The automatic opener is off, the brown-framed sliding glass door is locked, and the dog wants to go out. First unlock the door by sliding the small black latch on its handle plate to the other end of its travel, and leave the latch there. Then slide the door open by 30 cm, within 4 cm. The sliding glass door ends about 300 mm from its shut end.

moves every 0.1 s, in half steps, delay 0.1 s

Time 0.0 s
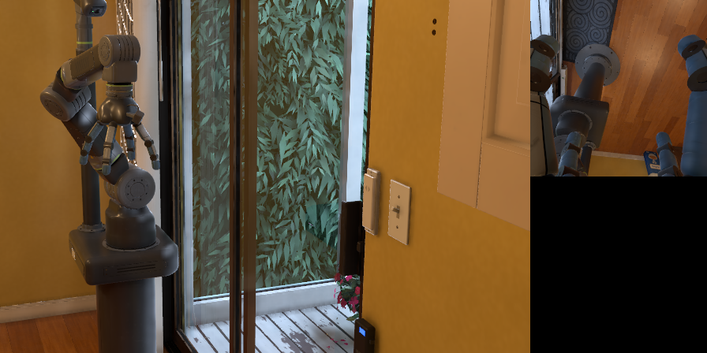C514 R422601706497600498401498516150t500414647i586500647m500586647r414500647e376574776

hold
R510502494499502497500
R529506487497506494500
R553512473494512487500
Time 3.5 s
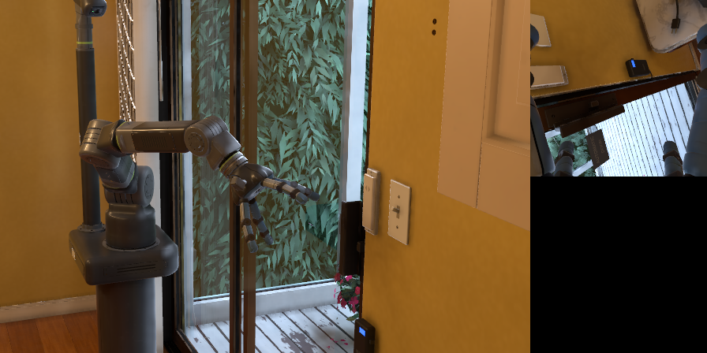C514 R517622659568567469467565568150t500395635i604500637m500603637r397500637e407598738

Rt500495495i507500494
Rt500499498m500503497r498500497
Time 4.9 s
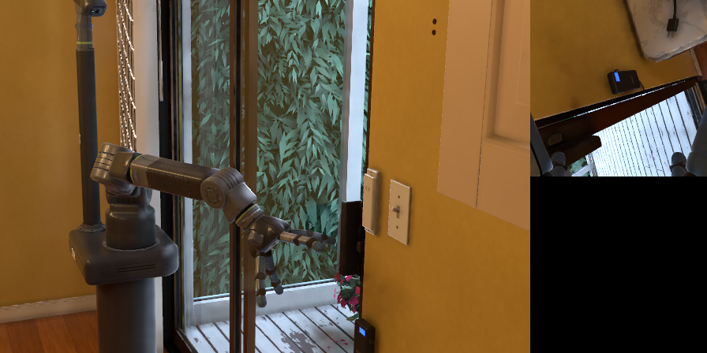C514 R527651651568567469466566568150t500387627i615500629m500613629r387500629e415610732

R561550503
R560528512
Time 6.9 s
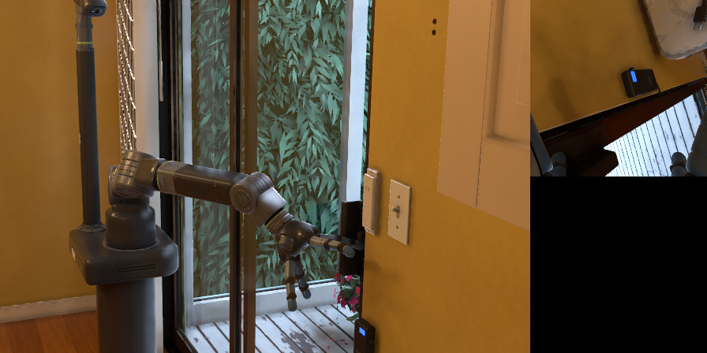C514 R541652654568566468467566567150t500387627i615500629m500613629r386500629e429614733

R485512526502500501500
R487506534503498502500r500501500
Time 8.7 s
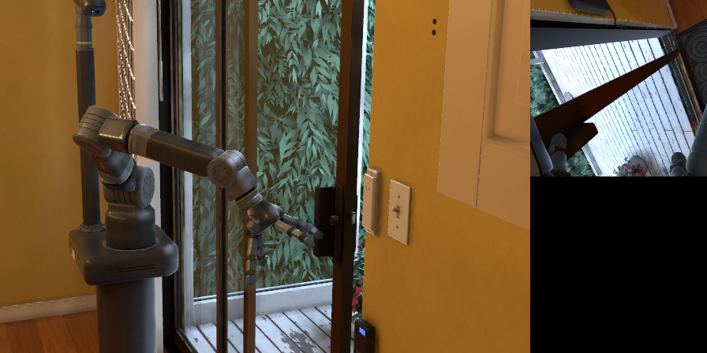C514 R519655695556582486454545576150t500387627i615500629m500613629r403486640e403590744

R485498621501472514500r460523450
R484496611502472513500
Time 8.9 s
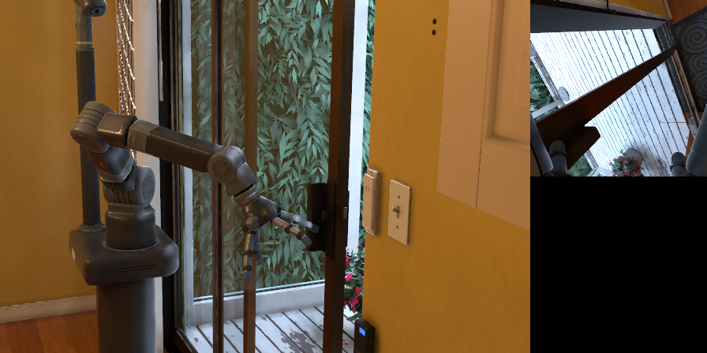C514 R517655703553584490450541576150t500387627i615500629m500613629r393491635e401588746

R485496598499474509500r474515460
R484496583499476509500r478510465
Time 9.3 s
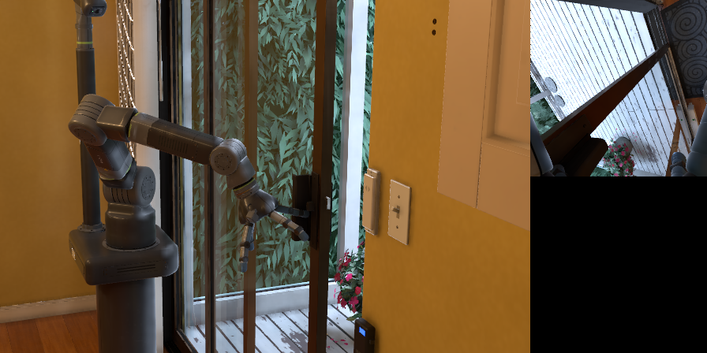C514 R514655717548588496443535575150t500387627i615500629m500613629r376511619e399584750

R489498538499484502500r488501480e486496508
R493498528500486500500r489499482
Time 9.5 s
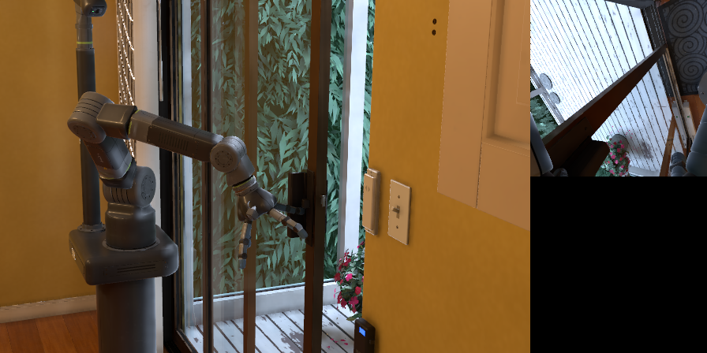C514 R513655721547588497441534573150t500387627i615500629m500613629r376515617e398583751

Rr491498485
Rr492499487
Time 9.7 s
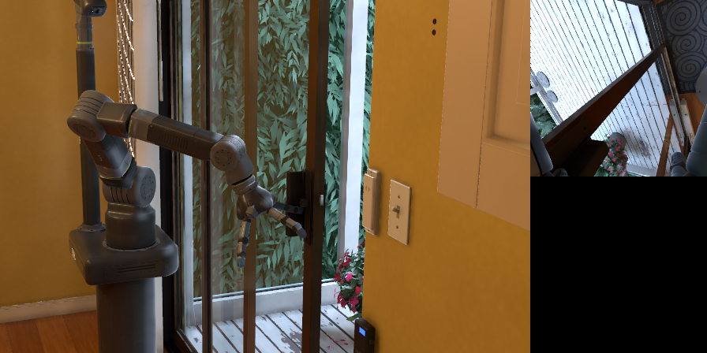C514 R512655722546589498440533573150t500387627i615500629m500613629r376513618e398583752

R499498513r494499488
Rr496500490
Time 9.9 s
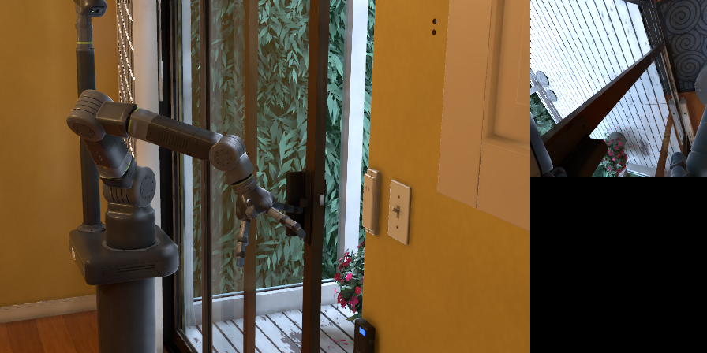C514 R512655723546589498440532573150t500387627i615500629m500613629r376511618e398582752

Rr497500492
Rr498500492
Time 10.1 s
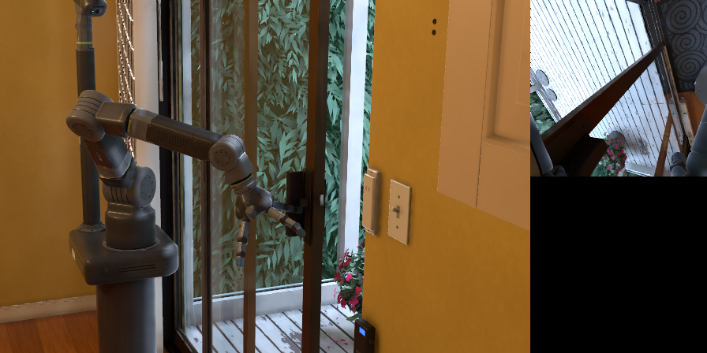C514 R512655723546589499439533572150t500387627i615500629m500613629r377509619e397583752

R500500504r497500491
R495498493r497500491
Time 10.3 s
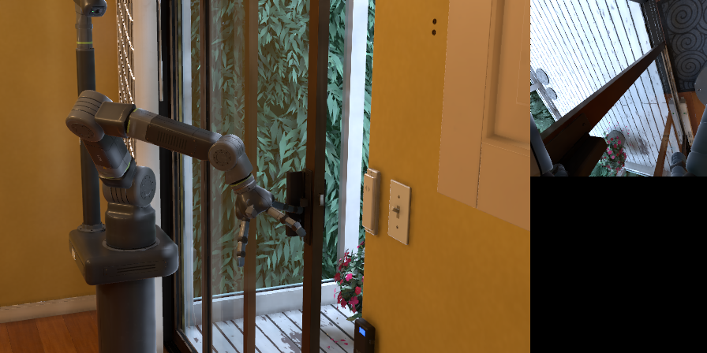C514 R512655724546589499439533572150t500387627i615500629m500613629r378507621e397583752

R486494476r496500490
R473484459r496499491
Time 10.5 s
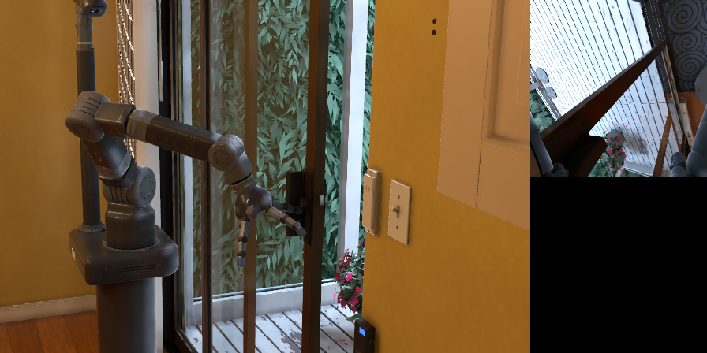C514 R512655723546589499438533571150t500387627i615500629m500613629r378506621e397583752

R462474446499496502500r499496495
R448456446501500505500r507494506e467520490
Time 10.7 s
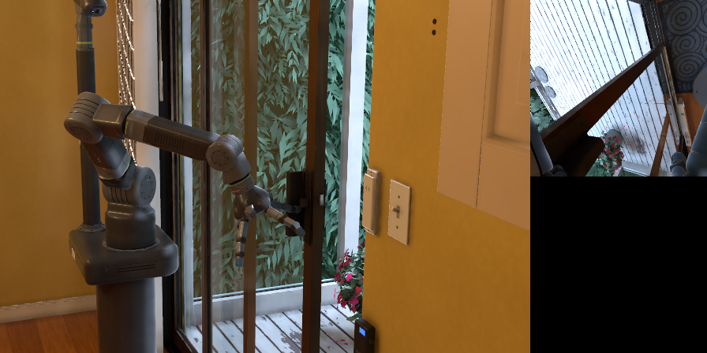C514 R510654721546589500437533570150t500387627i615500629m500613629r376507619e396584751

R436438451504502509500r509495509e465516496
R426426457504504509500r507496506
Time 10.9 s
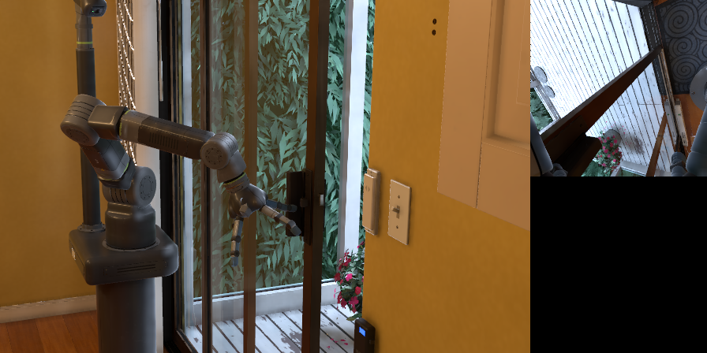C514 R507651716546589500437533570150t500387627i615500629m500613629r378504622e394585750

R423420457505506512500r502498501
R425422461503506511500r499499498e477496512
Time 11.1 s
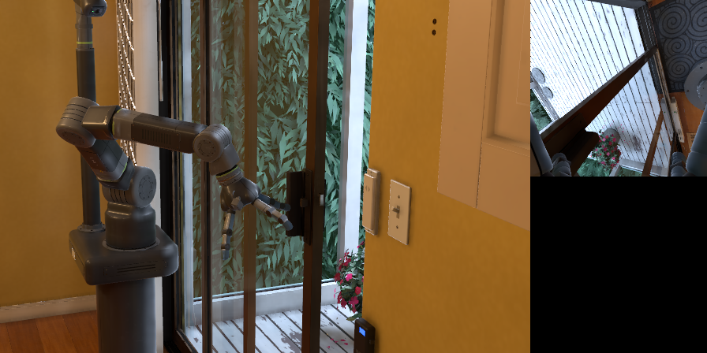C514 R501646713543590500436530571150t500387627i615500629m500613629r387501631e391587750

R432428465503504511500e480508502
R444440472504504509500e484512495
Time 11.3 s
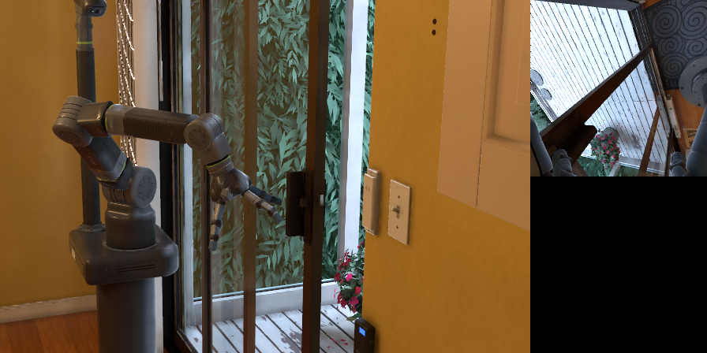C514 R495640710541591501437528572150t500387627i615500629m500613629r389500632e388586751

R458456480e490508497
R475472488
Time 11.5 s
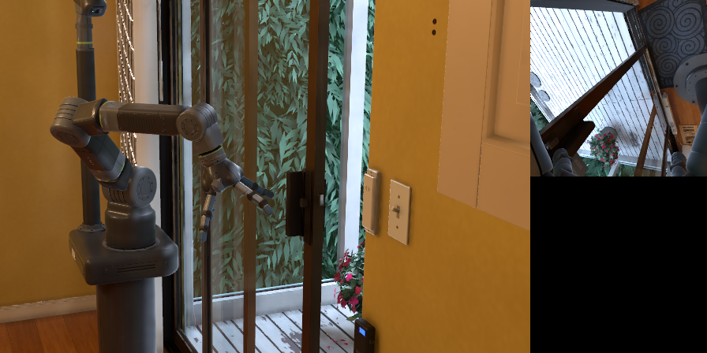C514 R490634707539592501437526573150t500387627i615500629m500613629r390500633e387587751

hold
R495494497
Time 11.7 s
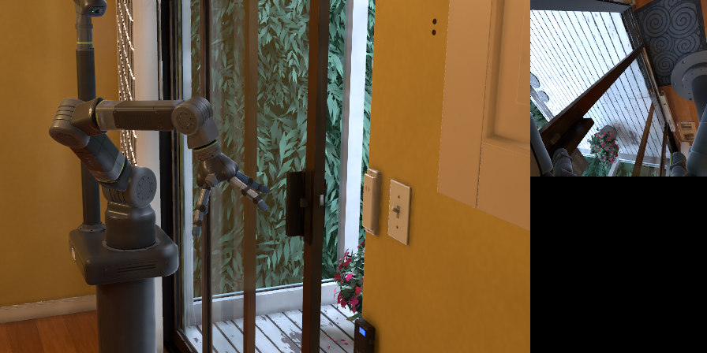C514 R488632706537593501437524574150t500387627i615500629m500613629r390500633e386587751

hold
hold
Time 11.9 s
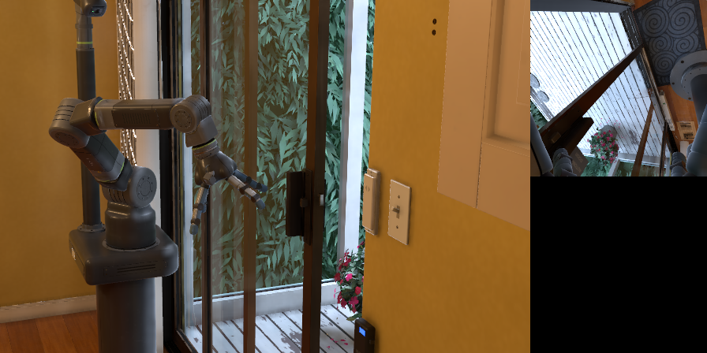C514 R487631705537593501437524574150t500387627i615500629m500613629r390500633e386587751

hold
hold
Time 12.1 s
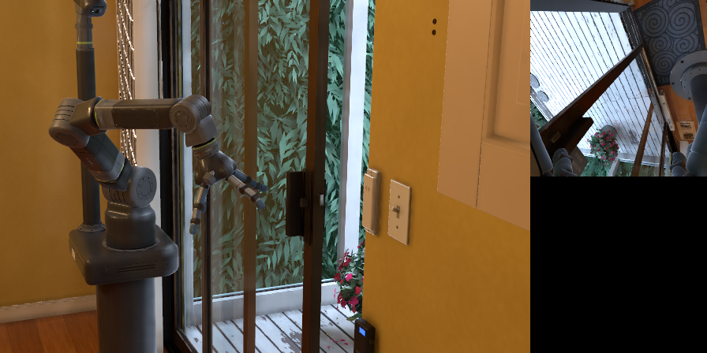C514 R487631705537593501437524574150t500387627i615500629m500613629r390500633e386587751

hold
hold
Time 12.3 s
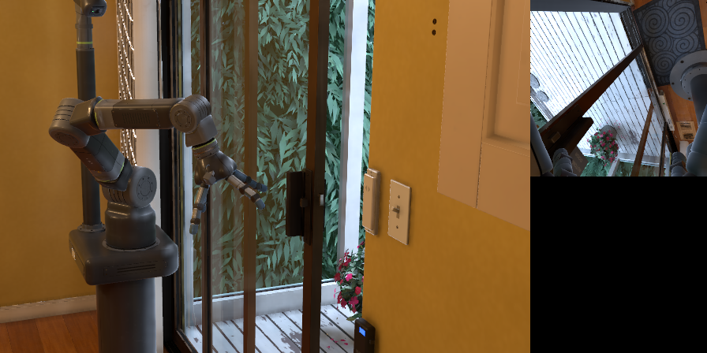C514 R487631705537593501437524574150t500387627i615500629m500613629r390500633e386587751

hold
hold
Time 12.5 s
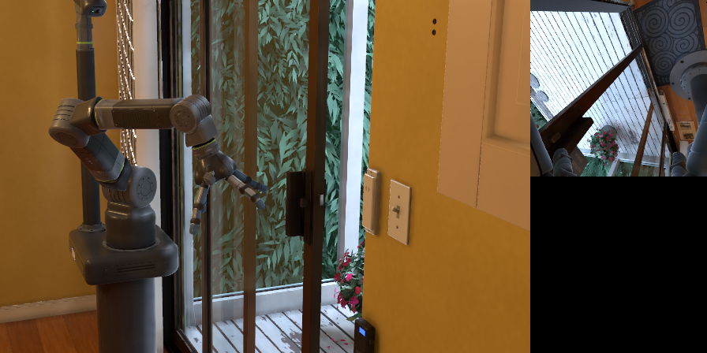C514 R487631705537593501437524574150t500387627i615500629m500613629r390500633e386587751

hold
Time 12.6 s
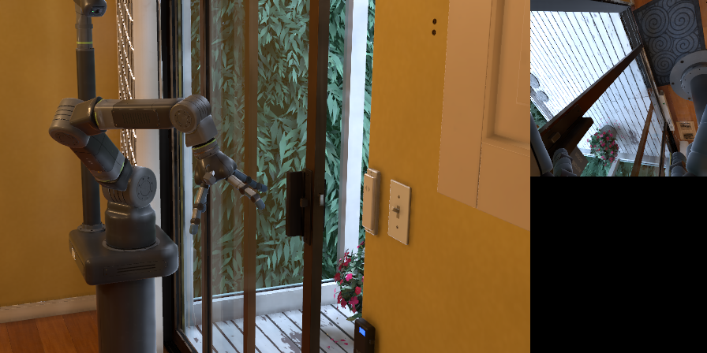C514 R487631705537593501437524574150t500387627i615500629m500613629r390500633e386587751

hold
hold
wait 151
done
